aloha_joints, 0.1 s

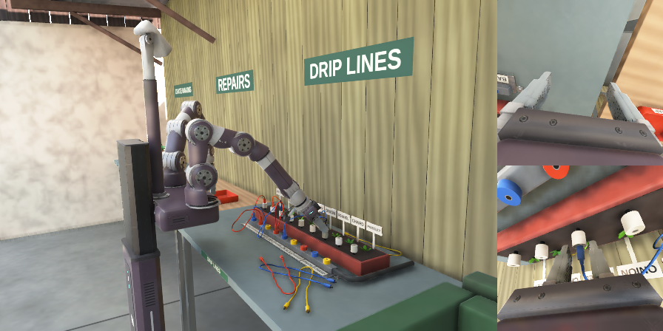R joints 11 0 96 45 -94 4 98, 535 -294 113, 59 -18 -79, 29 96 0, 32. L joints 43 25 20 108 0 27 -43, 323 433 156, 0 0 -100, 0 100 0, 94. Torso joints 773. Base. Camera -391 -1460 636, 45 88 -17, 89 -46 -4
[0.751, 0.444, 0.349, 1.885, 0.000, 0.465, -0.751, 1.00, 0.189, 0.008, 1.681, 0.793, -1.632, 0.069, 1.714, 0.34, 0.773, 0.000, 0.000, 0.000]

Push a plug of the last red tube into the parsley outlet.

[0.751, 0.445, 0.349, 1.885, 0.001, 0.464, -0.752, 1.00, 0.182, -0.011, 1.633, 0.871, -1.616, 0.080, 1.708, 0.34, 0.773, 0.000, 0.000, 0.000]
